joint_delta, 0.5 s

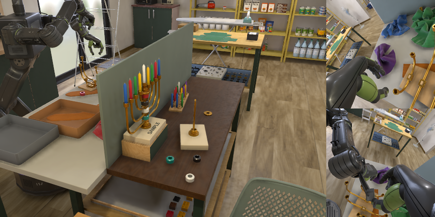R joints 93 37 -57 106 -81 84 -151, 418 -53 1208, -19 16 -97, 67 74 -1, 26, tips 15 18 124, 15 76 125, 6 44 74, -10 41 66, -21 39 59. L joints 90 24 -88 117 55 -103 104, 454 54 1022, 0 0 -100, -96 -29 0, 30, tips 15 -24 124, 24 -70 125, 6 -70 126, -10 -40 66, -21 -39 60. Torso joints 451. Base. Camera 736 -1880 1542, 8 89 -45, 100 -9 0

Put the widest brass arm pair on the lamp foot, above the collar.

R500499500499500500500499t500500500i500499500m500500500r500500500l500500499 L507322353382564484814501t500501500i500500500m500500499r500500500l501500501
